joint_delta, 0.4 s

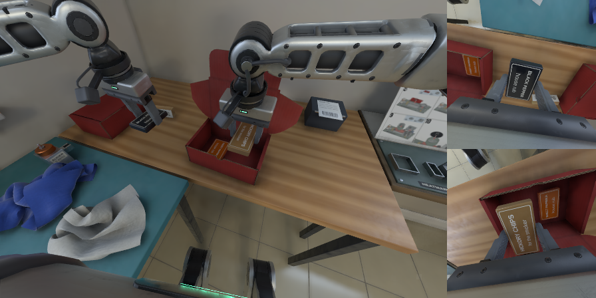R joints 103 14 -95 98 -88 88 -81, 422 1 115, 17 -5 -98, 25 97 0, 57. L joints 112 65 -101 115 97 -87 35, 419 269 146, 17 -4 -98, 25 97 0, 55. Torso joints 269. Base. Head 9 48. Camera 118 12 390, 66 10 -74, 16 -99 0

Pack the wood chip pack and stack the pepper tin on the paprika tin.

R459502470510455462514499 L501500501500501499501497 B500500500 E501500
